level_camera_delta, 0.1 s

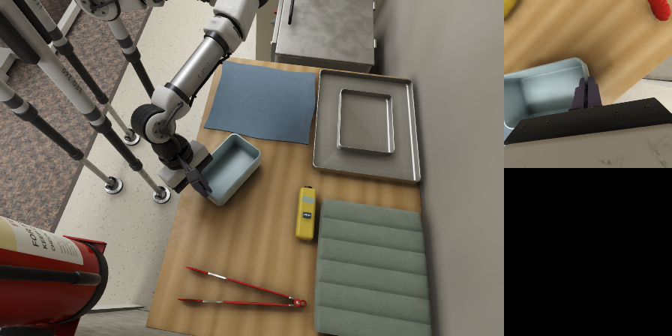R -114 668 243, 32 91 -27, -64 0 -77, 3. Camera 717, 0 91 41, 100 0 0

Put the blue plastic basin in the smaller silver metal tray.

R500499500500500500497
